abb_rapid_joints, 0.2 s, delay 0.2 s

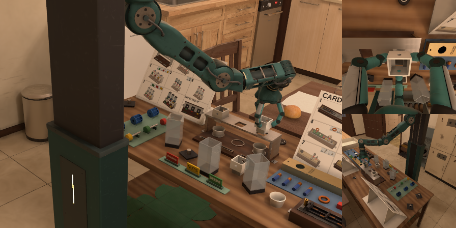R joints 28 46 50 40 -93 96, 587 -188 151, 0 1 -100, -51 -86 0, 51, tips 0 -35 152, 31 18 152, -26 15 151. Torso joints 725. Base. Camera -810 -867 883, 70 57 -43, 65 -76 6
MoveAbsJ [27.9,46.2,49.9,40.2,-93.3,96.0], vmax, fine, tool0;
g_MoveTo 50.8;
Set_thumb [0.0,-34.7,151.8];
Set_index [31.1,18.0,151.6];
Set_middle [-26.4,15.2,151.3];
Set_torso [725.3];
Set_base [0.0,0.0,0.0];

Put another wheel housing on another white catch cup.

MoveAbsJ [27.8,46.9,44.3,40.0,-89.9,93.0], vmax, fine, tool0;
g_MoveTo 35.9;
Set_thumb [0.0,-22.2,148.1];
Set_index [18.1,4.9,145.5];
Set_middle [-19.4,9.2,148.3];
